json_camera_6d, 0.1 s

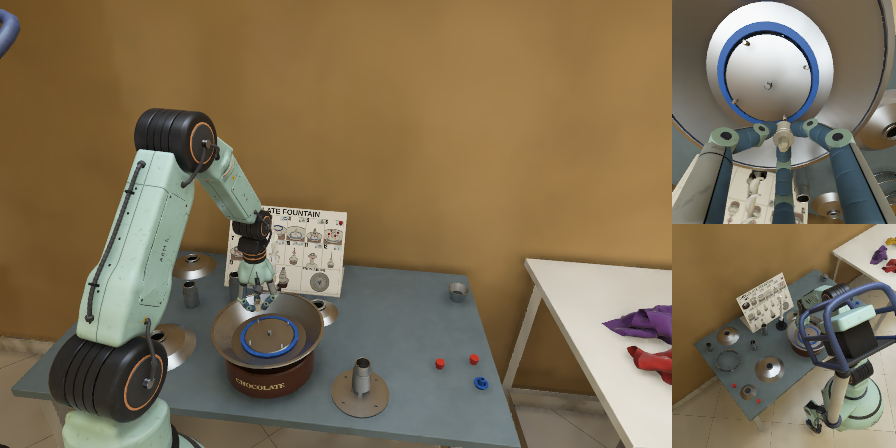R -213 218 1124, -4 88 48, -96 -16 22, 17, tips 0 -17 146, 14 8 146, -14 8 146. Base. Camera 913, 4 -88 -47
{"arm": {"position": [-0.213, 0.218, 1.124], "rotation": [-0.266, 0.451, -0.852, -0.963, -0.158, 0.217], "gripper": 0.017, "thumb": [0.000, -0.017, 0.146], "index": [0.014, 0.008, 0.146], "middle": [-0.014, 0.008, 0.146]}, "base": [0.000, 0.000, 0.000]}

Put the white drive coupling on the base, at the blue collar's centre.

{"arm": {"position": [-0.186, 0.246, 1.104], "rotation": [-0.285, 0.439, -0.852, -0.958, -0.163, 0.236], "gripper": 0.002, "thumb": [0.000, -0.002, 0.138], "index": [-0.006, -0.003, 0.134], "middle": [0.006, -0.003, 0.134]}, "base": [0.000, 0.000, 0.000]}
